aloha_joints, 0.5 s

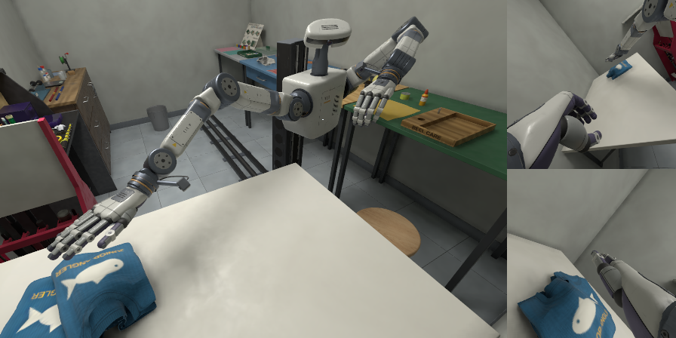R joints 12 118 -68 55 10 -2 137, 248 -999 926, 21 -54 -81, 30 -75 58, 29, tips 55 104 74, 27 143 97, 4 153 102, -17 145 98, -39 121 88. L joints 136 -2 -108 85 -16 20 151, 408 -285 1035, 4 -42 -91, -8 90 -42, 22, tips 15 -28 124, 21 -66 125, 4 -65 125, -13 -67 121, -28 -68 109. Torso joints 470. Base. Camera 709 -970 1362, -62 52 -58, 67 74 -5
[2.366, -0.030, -1.879, 1.488, -0.284, 0.355, 2.633, 0.23, 0.015, -0.028, 0.124, 0.021, -0.066, 0.125, 0.004, -0.065, 0.125, -0.013, -0.067, 0.121, -0.028, -0.068, 0.109, 0.212, 2.059, -1.195, 0.954, 0.179, -0.042, 2.397, 0.30, 0.055, 0.104, 0.074, 0.027, 0.143, 0.097, 0.004, 0.153, 0.102, -0.017, 0.145, 0.098, -0.039, 0.121, 0.088, 0.470, 0.000, 0.000, 0.000]

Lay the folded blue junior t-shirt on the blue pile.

[2.363, -0.026, -1.878, 1.489, -0.285, 0.355, 2.631, 0.24, 0.015, -0.027, 0.124, 0.021, -0.066, 0.126, 0.004, -0.066, 0.125, -0.013, -0.067, 0.121, -0.028, -0.067, 0.109, 0.209, 2.063, -1.194, 0.961, 0.181, -0.046, 2.397, 0.30, 0.056, 0.104, 0.074, 0.027, 0.143, 0.097, 0.004, 0.154, 0.101, -0.017, 0.145, 0.098, -0.040, 0.123, 0.085, 0.470, 0.000, 0.000, -0.149]
